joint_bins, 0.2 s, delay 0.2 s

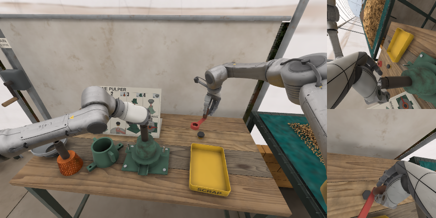R joints 90 53 -110 53 -76 63 -114, 758 -351 1042, -23 27 -93, 60 -71 -36, 19, tips 16 33 134, 25 68 135, 6 68 135, -11 63 132. L joints 63 48 -59 120 66 -49 -34, 626 0 1118, 57 -17 -80, 28 96 0, 31, tips 13 -18 134, 16 -84 135, 6 -47 80, -11 -43 71. Torso joints 822. Base. Head -9 36. Camera 145 -14 1537, 80 -12 -59, -15 -99 0

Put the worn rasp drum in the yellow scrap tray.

128 128 128 128 128 128 128 11 128 128 128 128 128 128 128 128 128 128 128 128 128 128 128 128 128 128 128 58 128 125 129 128 130 128 128 128 128 128 128 128 128 128 128 128 128 128
